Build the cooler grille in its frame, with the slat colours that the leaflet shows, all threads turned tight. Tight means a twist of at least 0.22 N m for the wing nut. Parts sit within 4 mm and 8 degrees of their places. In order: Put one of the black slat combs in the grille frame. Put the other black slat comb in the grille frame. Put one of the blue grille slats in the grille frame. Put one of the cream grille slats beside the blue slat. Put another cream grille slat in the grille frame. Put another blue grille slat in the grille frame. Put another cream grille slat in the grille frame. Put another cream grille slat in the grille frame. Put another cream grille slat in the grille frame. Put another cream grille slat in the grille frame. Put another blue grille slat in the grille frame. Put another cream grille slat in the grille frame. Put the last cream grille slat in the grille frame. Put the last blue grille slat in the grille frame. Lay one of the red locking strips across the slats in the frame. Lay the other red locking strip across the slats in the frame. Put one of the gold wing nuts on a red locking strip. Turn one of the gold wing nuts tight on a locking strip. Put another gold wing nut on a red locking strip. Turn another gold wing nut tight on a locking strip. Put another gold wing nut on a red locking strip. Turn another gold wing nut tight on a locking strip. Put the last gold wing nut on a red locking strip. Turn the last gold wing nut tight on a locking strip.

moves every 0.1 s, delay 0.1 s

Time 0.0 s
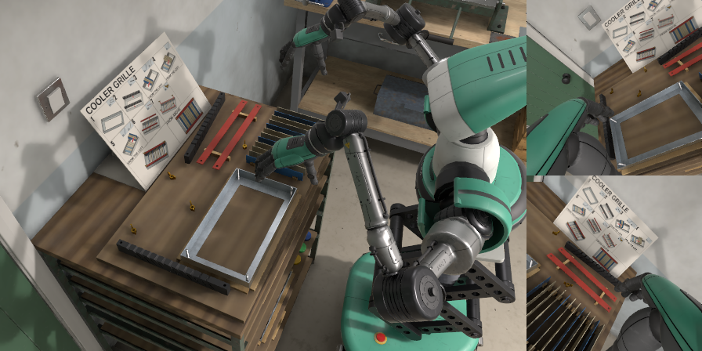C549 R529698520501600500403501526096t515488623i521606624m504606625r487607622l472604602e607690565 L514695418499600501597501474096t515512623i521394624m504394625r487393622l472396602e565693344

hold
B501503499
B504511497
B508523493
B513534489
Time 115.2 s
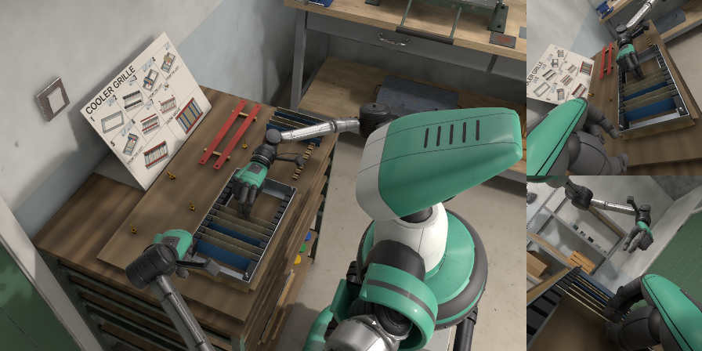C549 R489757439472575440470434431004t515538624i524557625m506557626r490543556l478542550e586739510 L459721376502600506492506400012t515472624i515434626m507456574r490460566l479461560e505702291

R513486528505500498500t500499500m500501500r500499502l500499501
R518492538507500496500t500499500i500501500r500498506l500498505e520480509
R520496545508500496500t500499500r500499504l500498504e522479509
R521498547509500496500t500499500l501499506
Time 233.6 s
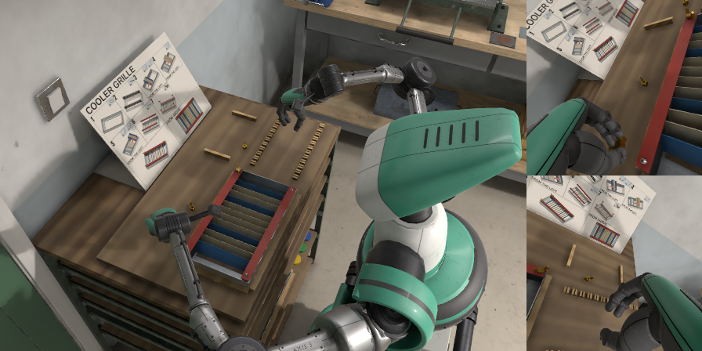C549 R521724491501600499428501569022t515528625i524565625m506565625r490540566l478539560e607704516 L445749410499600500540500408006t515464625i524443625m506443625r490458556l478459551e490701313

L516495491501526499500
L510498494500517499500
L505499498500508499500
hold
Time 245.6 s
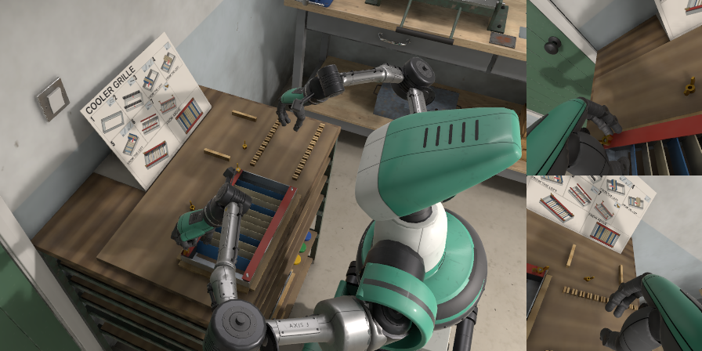C549 R520725491502600499428501569022t515528625i524565625m506565625r490540566l478539560e607704516 L459752412499600500600501495035t515477624i524430625m506425626r490460566l479461559e488693325

L514497493
Lm500507499
hold
hold
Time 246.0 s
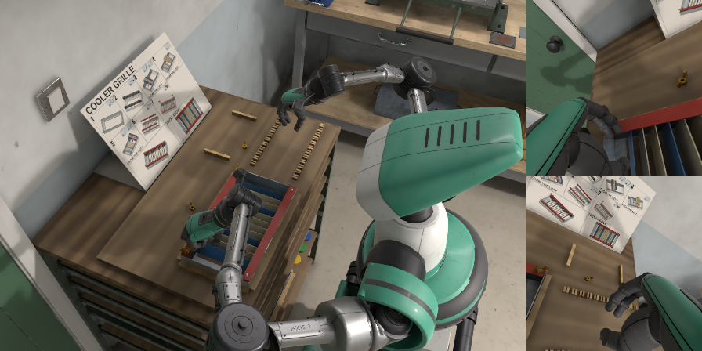C549 R521725491501600499428501569022t515528625i524565625m506565625r490540566l478539560e607704516 L464751410499600501600501494031t515477624i524430625m507431625r490460566l479461559e488693323

Lm499500500
Lm499499500
L498497498500499499500m499498500
L494491494500498499500
L487488488500495500500m500497500
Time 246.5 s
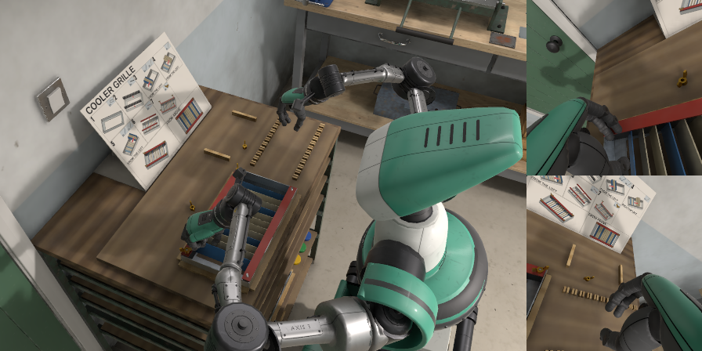C549 R521725491501600499428501569022t515528625i524565625m506565625r490540566l478539560e607704516 L463750410500600501600500495031t515477624i524430625m506432625r490460566l479461559e489693322

L480491483500492500500
L480499481500491500500
L484507482500490500500
L490512490500490500500e499502503
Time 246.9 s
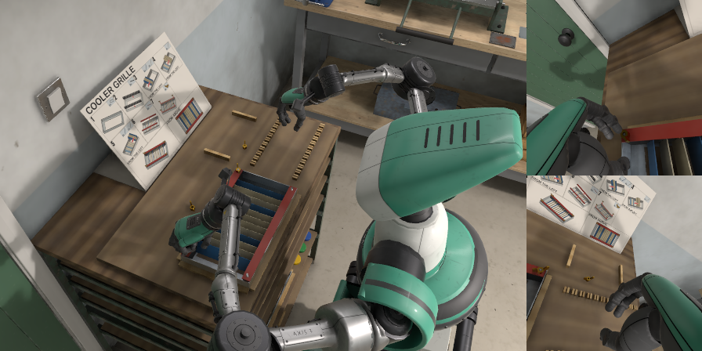C549 R521725491501600500428501569022t515528625i524565625m506565625r490540566l478539560e607704516 L456748403500600501600500506032t515477624i524430625m506430625r490460566l479461559e490694319

L496513503500490500500e496498516
L499509518500492501500
L501503528
L505499530500499500500
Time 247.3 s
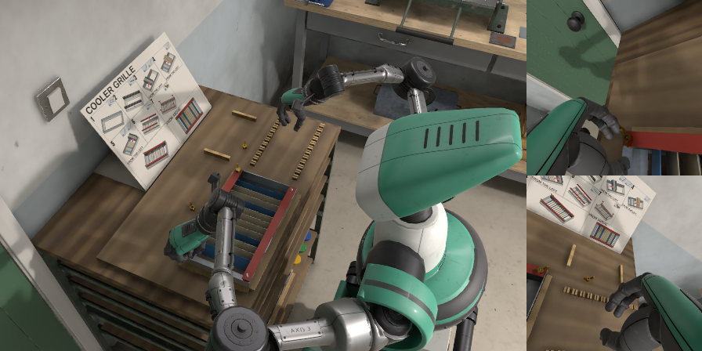C549 R521724491501600500428501569022t515528625i524565625m506565625r490540566l478539560e607704516 L454752404500600501598500518032t515477624i523429625m506429625r490460566l479461559e488693324

L512498524
L518498513
L522496503m501504500
L517493495500500500500m501506499
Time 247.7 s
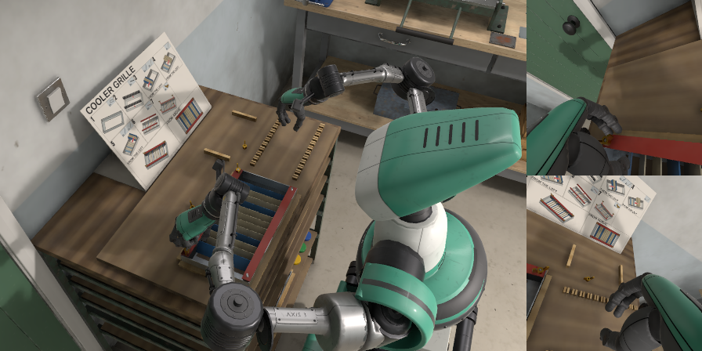C549 R520725491502600500428501569022t515528625i524565625m506565625r490540566l478539560e607704516 L458752414500600501598500519035t515477624i524430625m506425626r490460566l479461559e487692333

L506488490500498500500m500507499
L494487485500496500500m499506499
L486491479500493500500m499503499e504495488
L484499477500491500500m500499500
